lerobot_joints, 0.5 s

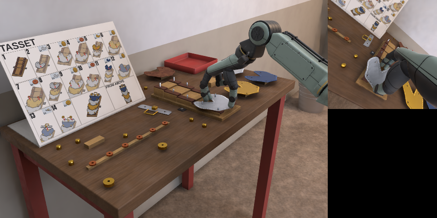R joints 3 -4 118 8 -79 -11, 533 21 844, 0 0 -100, 99 16 0, 69, tips 19 10 149, 30 98 150, 9 98 150, -13 50 71. Torso joints 660. Base. Camera -92 782 1277, 69 -58 -43, -65 -76 -1
{"j1.pos": 3.3, "j2.pos": -3.8, "j3.pos": 118.5, "j4.pos": 7.8, "j5.pos": -78.7, "j6.pos": -11.4, "grip.pos": 60, "thumb_x.pos": 19.2, "thumb_y.pos": 10.1, "thumb_z.pos": 149.1, "index_x.pos": 30.2, "index_y.pos": 98.2, "index_z.pos": 150.1, "middle_x.pos": 8.6, "middle_y.pos": 97.6, "middle_z.pos": 149.7, "ring_x.pos": -13.5, "ring_y.pos": 50.0, "ring_z.pos": 70.8, "t1.pos": 660.2, "forward.pos": 0.0, "left.pos": 0.0, "turn_left.pos": 0.0}

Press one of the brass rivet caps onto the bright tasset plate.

{"j1.pos": 3.3, "j2.pos": -3.8, "j3.pos": 118.5, "j4.pos": 7.8, "j5.pos": -78.7, "j6.pos": -11.4, "grip.pos": 74, "thumb_x.pos": 19.2, "thumb_y.pos": 4.1, "thumb_z.pos": 149.1, "index_x.pos": 30.7, "index_y.pos": 107.8, "index_z.pos": 150.1, "middle_x.pos": 8.1, "middle_y.pos": 108.0, "middle_z.pos": 149.7, "ring_x.pos": -13.5, "ring_y.pos": 48.0, "ring_z.pos": 78.9, "t1.pos": 660.2, "forward.pos": 0.0, "left.pos": 0.0, "turn_left.pos": 0.0}
